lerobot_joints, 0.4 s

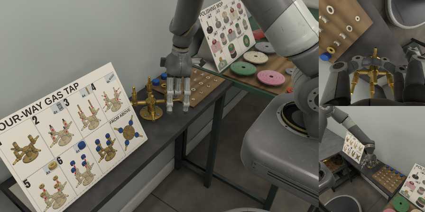R joints -21 38 -41 119 -118 -45 2, 532 -86 83, 8 8 -99, -71 71 0, 0, tips 0 -11 157, 30 95 176, 0 6 159, -30 106 172. Torso joints 754. Base. Camera 8 666 727, 49 -62 -61, -79 -62 0
{"j1.pos": -21.2, "j2.pos": 37.6, "j3.pos": -40.9, "j4.pos": 118.9, "j5.pos": -118.0, "j6.pos": -45.3, "j7.pos": 2.0, "grip.pos": 0, "thumb_x.pos": 0.0, "thumb_y.pos": -11.0, "thumb_z.pos": 157.1, "index_x.pos": 30.3, "index_y.pos": 94.5, "index_z.pos": 176.2, "middle_x.pos": 0.0, "middle_y.pos": 6.3, "middle_z.pos": 159.4, "ring_x.pos": -30.3, "ring_y.pos": 106.0, "ring_z.pos": 171.6, "t1.pos": 754.4, "forward.pos": 0.0, "left.pos": 0.0, "turn_left.pos": 0.0}

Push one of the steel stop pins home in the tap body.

{"j1.pos": -21.6, "j2.pos": 37.9, "j3.pos": -40.9, "j4.pos": 118.3, "j5.pos": -118.0, "j6.pos": -45.4, "j7.pos": 2.9, "grip.pos": 0, "thumb_x.pos": 0.0, "thumb_y.pos": -3.9, "thumb_z.pos": 153.1, "index_x.pos": 30.3, "index_y.pos": 94.6, "index_z.pos": 176.1, "middle_x.pos": 0.0, "middle_y.pos": -6.4, "middle_z.pos": 151.9, "ring_x.pos": -30.3, "ring_y.pos": 108.0, "ring_z.pos": 170.6, "t1.pos": 754.4, "forward.pos": 0.0, "left.pos": 0.0, "turn_left.pos": 0.0}
